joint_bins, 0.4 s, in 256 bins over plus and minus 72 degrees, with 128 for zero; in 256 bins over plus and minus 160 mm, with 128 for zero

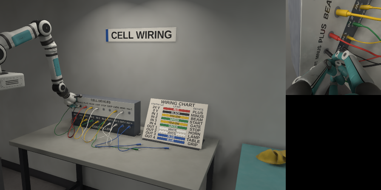R joints 3 59 111 -4 -34 -143, 668 -24 180, 70 0 -71, -58 59 -56, 15, tips 0 28 98, 7 -2 142, -7 -11 122, -2 5 141, -26 -8 109. Torso joints 953. Base. Camera -723 -1244 643, 89 42 -20, 43 -90 1

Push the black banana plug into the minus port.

128 128 130 128 126 128 27 128 128 128 128 128 128 128 128 128 128 128 128 128 128 128 128 128 128 128
